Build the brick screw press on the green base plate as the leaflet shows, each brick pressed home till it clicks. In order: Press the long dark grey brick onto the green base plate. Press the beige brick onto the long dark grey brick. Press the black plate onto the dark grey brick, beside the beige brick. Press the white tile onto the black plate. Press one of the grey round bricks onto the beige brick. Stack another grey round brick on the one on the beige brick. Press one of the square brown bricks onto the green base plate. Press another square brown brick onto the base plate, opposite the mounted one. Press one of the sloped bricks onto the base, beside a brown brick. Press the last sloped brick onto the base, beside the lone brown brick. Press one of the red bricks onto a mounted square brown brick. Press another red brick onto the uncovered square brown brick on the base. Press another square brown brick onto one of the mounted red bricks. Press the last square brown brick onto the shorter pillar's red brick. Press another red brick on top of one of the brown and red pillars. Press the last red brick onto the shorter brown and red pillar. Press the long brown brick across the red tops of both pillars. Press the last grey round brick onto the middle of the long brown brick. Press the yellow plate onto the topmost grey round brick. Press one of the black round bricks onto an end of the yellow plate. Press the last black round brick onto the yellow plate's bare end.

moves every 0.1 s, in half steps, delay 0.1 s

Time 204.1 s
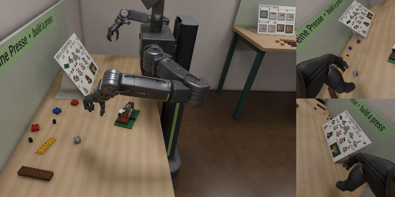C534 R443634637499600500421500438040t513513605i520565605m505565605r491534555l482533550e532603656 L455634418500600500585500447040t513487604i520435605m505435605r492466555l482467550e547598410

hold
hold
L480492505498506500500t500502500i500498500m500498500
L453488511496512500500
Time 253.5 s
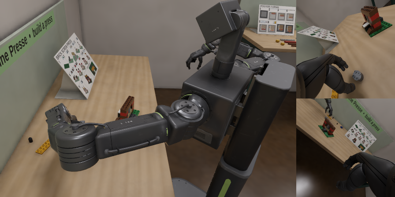C534 R577634540500600500400500501040t513513605i520565605m505565605r491534555l482533550e659603498 L427668422500600500510500401044t513489604i520433605m505433605r492467556l482467550e463598339

hold
L510518505500498500500
L516538509500496500500
L518552511
L514552509500496500500
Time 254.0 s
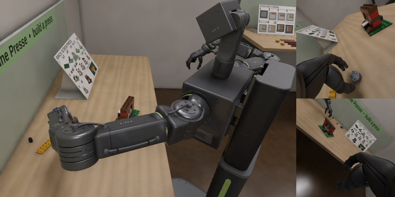C534 R577634540500600500400500501040t513513605i520565605m505565605r491534555l482533550e659603498 L429672423500600500512500401044t513489604i520433605m505433605r492467556l482467550e463599340

L508544506
L504532502e492504515
L504518499e497500508
L501508499
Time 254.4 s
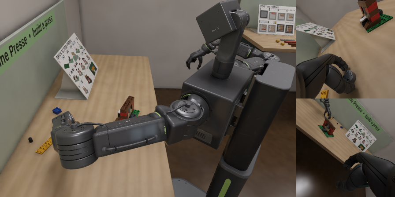C534 R577634540500600500400500501040t513513605i520565605m505565605r491534555l482533550e659603498 L430679424500600500513500401044t513489604i520433605m505433605r492467556l482467550e462601342

L501502499
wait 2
L499498499501498501500t500495500i500505500m500505500
L499498499501496501500
Lt500495500i500505500m500505500
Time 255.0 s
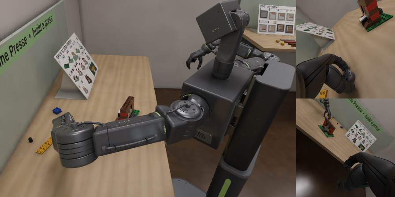C534 R577634540500600500400500501040t513513605i520565605m505565605r491534555l482533550e659603498 L430679424500600500513500401042t513488604i520434605m505434605r492467556l482467550e461601343

Lt500496500i500504500m500505500
Lt500496500i500504500m500505500
Lt500496500i500504500m500505500
Lt500496500i500504500m500505500
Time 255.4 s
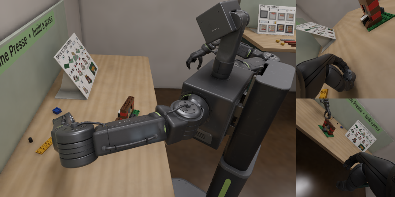C534 R577634540500600500400500501040t513513605i520565605m505565605r491534555l482533550e659603498 L430679424500600500515500401030t513482604i520440605m505441605r492467556l482467550e461601342

L501498499t500501500i500502500m500499500
L501492499t500491498i500503499m500503498r500500499
L503482500500498500500t501482495i499507498m500508497r500500498l500500498
L512466508500494500500t502475492i499510497m499511496r500500497
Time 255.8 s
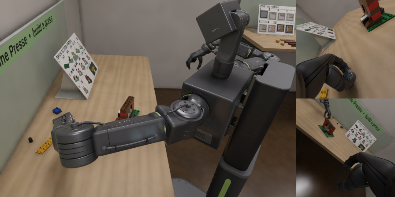C534 R577634540500600500400500501040t513513605i520565605m505565605r491534555l482533550e659603498 L430679424500600500515500401027t513481604i520442605m505442605r492467555l482467550e461601342

L527452521500490500500t502477493l501500498e502482496
L547440541500482500500i499512497m499512496r500500498l501499498e500472503
L566434559500476500500m500512496r500500498e497468511
L581432570500472500500r500500498l500500498
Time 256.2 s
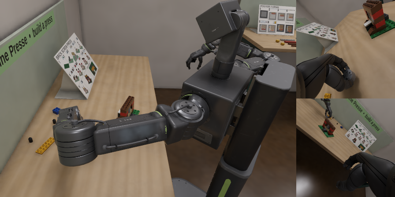C534 R577634540500600500400500501040t513513605i520565605m505565605r491534555l482533550e659603498 L434671428500600500521500402025t513480604i520442605m504443605r492467552l483466547e462598341

L588434577500470500500
L589436579500468500500t503477493i498511497r500500498l500500498
L590440580501468499500
L592444582501468499500
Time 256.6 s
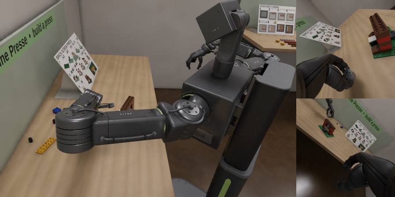C534 R577634540500600500400500501040t513513605i520565605m505565605r491534555l482533550e659603498 L448661441499600499537499407025t513480604i520443605m505443605r492467550l482466545e460593347

L594448582501468499500r500499498l500499499e482472597
L596454583501468501500
L597458582501468501500
L599466584503470500500e503468639
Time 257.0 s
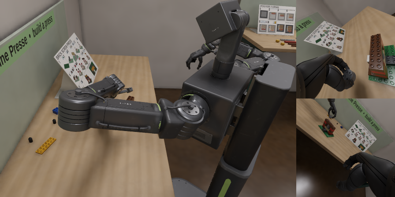C534 R577634540500600500400500501040t513513605i520565605m505565605r491534555l482533550e659603498 L463652455499600499554500416025t513480604i520443605m505443605r492466548l482465543e457589362

L594474582501470499500t501477493r499499499l500500499e512466640
L581486570501476499500e520476627
L563498553500480500500e522478603
L543508534500486500500e521484575
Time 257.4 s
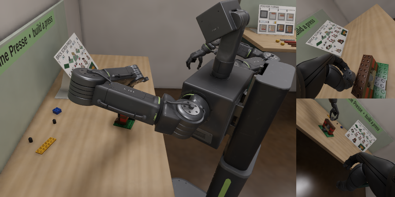C534 R577634540500600500400500501040t513513605i520565605m505565605r491534555l482533550e659603498 L478649468500600500566500425025t513480604i520443605m505443605r491465547l482465543e458584384

L526512520e518482551
L514508509
L507504502503498500500
hold
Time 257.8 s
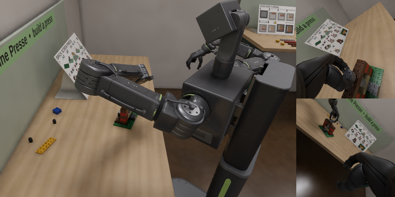C534 R577634540500600500400500501040t513513605i520565605m505565605r491534555l482533550e659603498 L483650472500600499570500429025t513480604i520443605m505443605r491465547l482465543e461581394

hold
L500500497500500500500
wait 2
L500502497500498497500
L499506496
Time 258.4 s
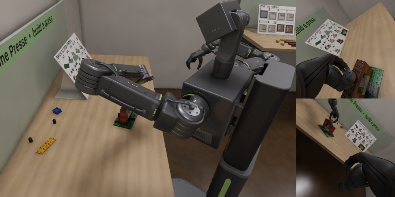C534 R577634540500600500400500501040t513513605i520565605m505565605r491534555l482533550e659603498 L483651472500600500570500429025t513480604i520443605m505443605r491465547l482465543e461581394

L499508496502496496500
L499508496
L500506497500498497500
L500506497
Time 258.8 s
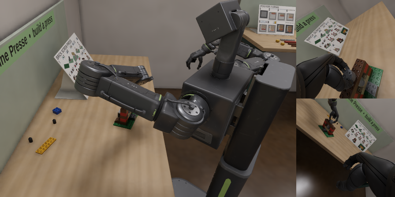C534 R577634540500600500400500501040t513513605i520565605m505565605r491534555l482533550e659603498 L483652471502600500572499430025t513480604i520443605m505443605r491465547l482465543e461582394

L500508497
L500510497
L500512497
L500516497
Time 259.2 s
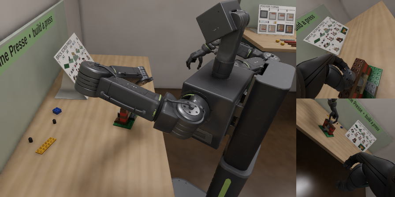C534 R577634540500600500400500501040t513513605i520565605m505565605r491534555l482533550e659603498 L483653471502600500572499430025t513480604i520443605m505443605r491465547l482465543e460583394

L500520497
L500520497
L500518497
hold
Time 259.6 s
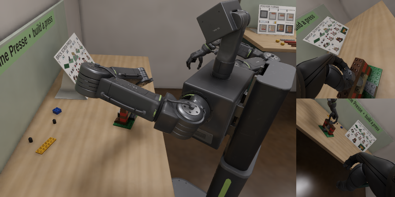C534 R577634540500600500400500501040t513513605i520565605m505565605r491534555l482533550e659603498 L483654472502600501572499430024t513480604i520443605m505444604r491465547l482465543e460584394

hold
L500506497t502482495i499508498m500508498r500499500
L500500497t500494499i500503500m500503500
L500498497t500501500i500499500m500499500r500501500
Lt500501500i500499500r500501500
